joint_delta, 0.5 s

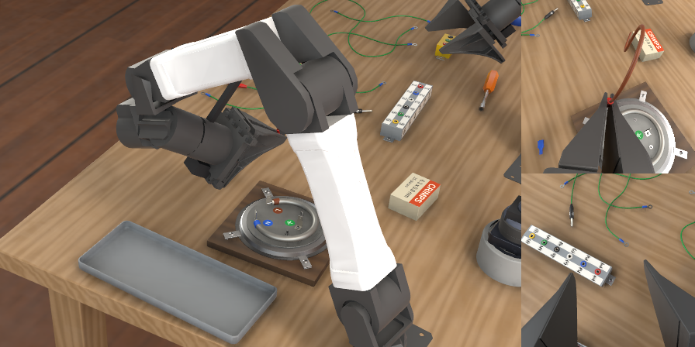R joints -50 -6 129 58 46 81, 318 -374 118, 53 46 -71, 72 -69 9, 75. L joints 5 27 95 81 38 56, 343 115 133, -31 -76 -56, -90 43 -8, 4. Camera -190 973 796, 44 -68 -59, -81 -58 6

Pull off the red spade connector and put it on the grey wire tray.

L381399503478548234496
